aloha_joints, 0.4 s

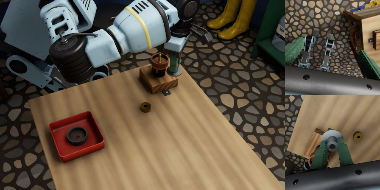R joints -32 107 83 106 -79 105 -127, 457 -423 140, 0 -1 -100, -34 -94 1, 21. L joints 154 -1 -83 76 -60 102 -98, 425 -76 262, 0 0 -100, 0 -100 0, 110. Torso joints 322. Camera 379 -1176 782, -2 70 -72, 100 4 2
[2.690, -0.022, -1.457, 1.325, -1.050, 1.782, -1.706, 1.00, -0.557, 1.871, 1.445, 1.843, -1.372, 1.826, -2.208, 0.19, 0.322]

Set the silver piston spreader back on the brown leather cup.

[2.691, -0.023, -1.457, 1.322, -1.051, 1.783, -1.707, 1.00, -0.513, 1.919, 1.528, 2.019, -1.234, 1.877, -1.954, 0.00, 0.322]
